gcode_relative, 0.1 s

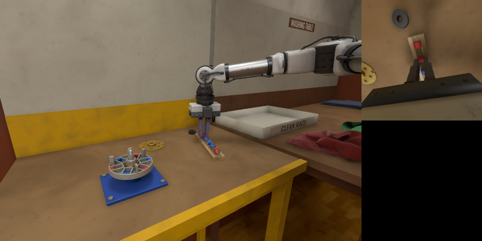R 767 190 33, 4 -1 -100, 1 -100 1, 13. Base. Camera 137 385 265, 95 -16 -26, -17 -99 0

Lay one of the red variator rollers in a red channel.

G91 G1 X-0.7 Y0.2 Z-0.9 A-0.1 B-3.7 C0.0 S7.9
